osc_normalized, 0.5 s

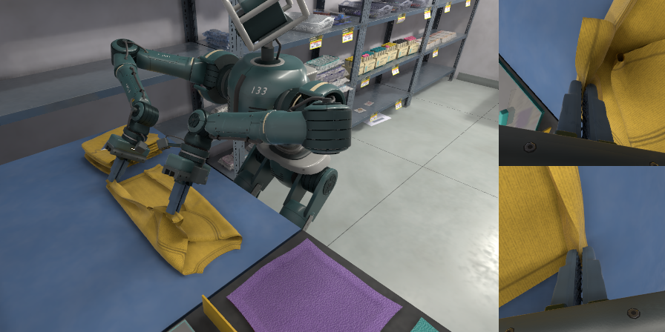R 500 -156 841, 62 -2 -78, 78 0 62, 4. L 476 145 901, 61 14 -78, -77 -16 -62, 4. Base. Camera 744 698 1416, -56 -61 -56, -74 68 0

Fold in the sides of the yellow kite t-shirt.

[-0.068, 0.001, -0.022, -0.005, -0.204, 0.001, 1.00, -0.210, -0.005, -0.097, 0.058, -0.188, 0.273, 1.00, 0.000, 0.000, 0.000]
